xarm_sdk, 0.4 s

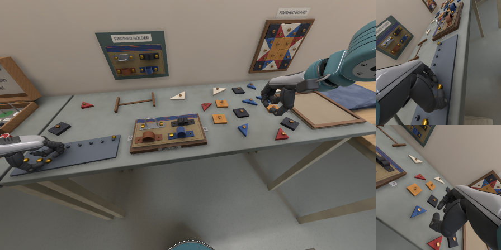R 473 -309 132, 0 0 -100, 100 0 0, 4, tips 18 33 107, 18 61 108, 6 44 74. L 475 401 4, 1 0 -100, -71 71 0, 11, tips 18 -29 106, 17 -66 107, 6 -43 75. Base. Head -9 46. Camera 206 -12 381, 69 -11 -72, -15 -99 0
right.set_servo_cartesian([473.0, -309.0, 131.7, 180.0, -0.2, 89.9])
right.set_gripper_position(39)
right.move_thumb(17.9, 32.8, 106.5)
right.move_index(17.9, 60.7, 108.2)
right.move_middle(6.4, 43.6, 74.5)
left.set_servo_cartesian([474.6, 401.1, 3.9, -179.7, 0.2, -134.9])
left.set_gripper_position(97)
left.move_thumb(17.7, -28.6, 106.1)
left.move_index(17.4, -66.0, 107.5)
left.move_middle(6.5, -43.2, 74.5)
base.move(0.0, 0.0, 0.0)
head.move(-8.8, 45.7)

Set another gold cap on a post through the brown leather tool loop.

right.set_gripper_position(35)
right.move_thumb(18.0, 32.8, 106.5)
right.move_index(17.8, 60.5, 108.0)
right.move_middle(6.3, 43.0, 74.1)
left.set_servo_cartesian([474.8, 400.9, 3.8, -179.8, 0.2, -134.9])
left.set_gripper_position(23)
left.move_thumb(17.7, -33.6, 106.1)
left.move_index(18.4, -58.2, 107.6)
left.move_middle(6.5, -43.2, 74.7)
